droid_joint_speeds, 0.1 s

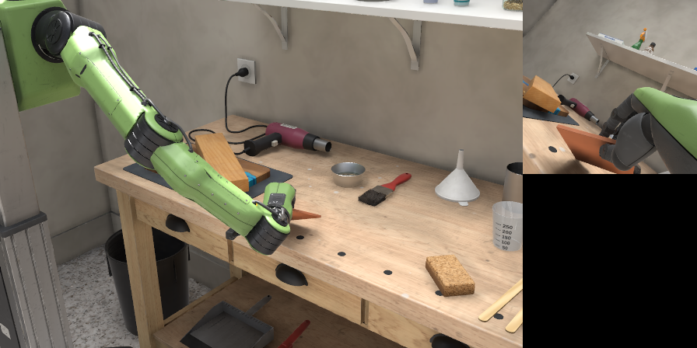R joints -27 62 40 86 52, 288 -556 86, 61 37 -70, 60 36 72, 1, tips 16 37 123, 24 52 125, 4 54 124, -12 54 121. Torso joints 813. Camera -652 -1380 739, 67 62 -41, 67 -74 -4

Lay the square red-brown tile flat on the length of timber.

[0.02, 0.03, -0.02, 0.03, 0.04, 1.00, 0.001, 0.013, -0.004, 0.000, 0.000, 0.000, 0.000, 0.000, 0.000, 0.000, 0.000, 0.000, 0.092]
